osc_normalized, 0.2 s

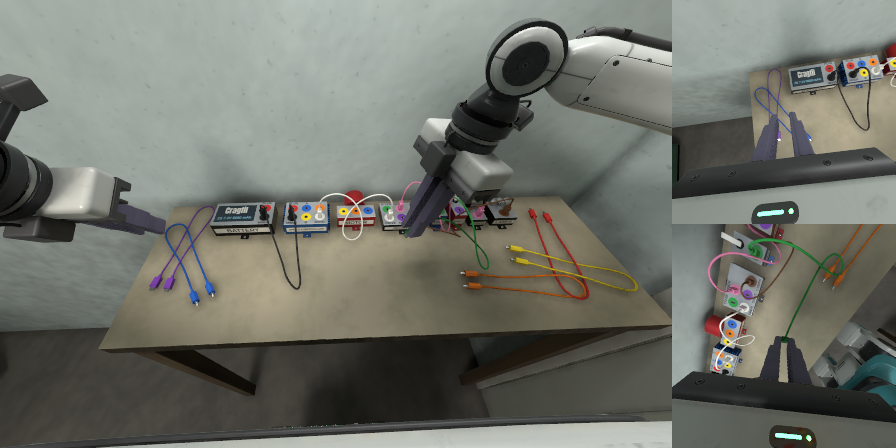R 419 -151 1004, -3 20 -98, -96 -28 -3, 12. L 411 291 1035, 46 0 -89, 0 -100 -1, 21. Base. Head -2 50. Camera 147 -3 1338, 65 -3 -76, -4 -100 0

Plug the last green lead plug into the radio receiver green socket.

[0.159, 0.012, 0.045, -0.285, -0.080, -0.124, 1.00, 0.000, 0.000, 0.000, 0.000, 0.000, 0.000, 0.67, 0.000, 0.000, 0.000, 0.000, 0.000]
